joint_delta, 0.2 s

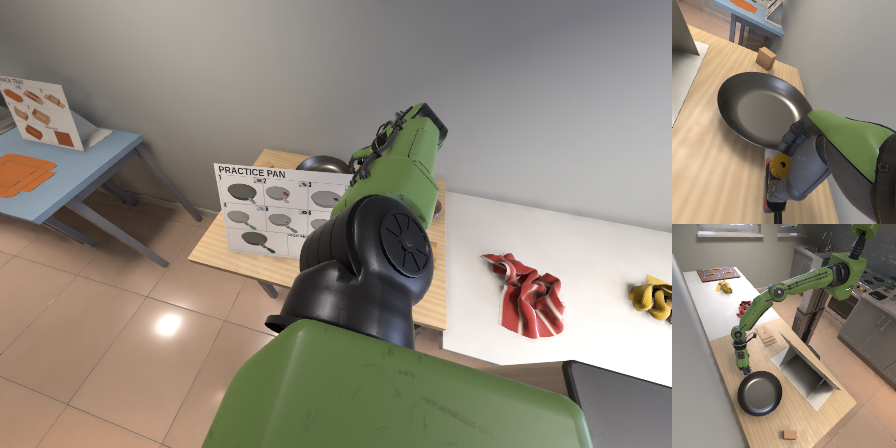R joints -56 77 38 44 99, 156 -736 74, -3 13 -99, 92 -39 -8, 44, tips 15 17 125, 23 76 126, 7 76 125, -10 41 66. Torso joints 817. Base. Head -74 56. Camera 70 -69 701, 15 -54 -83, -96 -27 0

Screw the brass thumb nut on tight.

R491511509533252501t500500500i500500500m500501501r500500500 B500500500
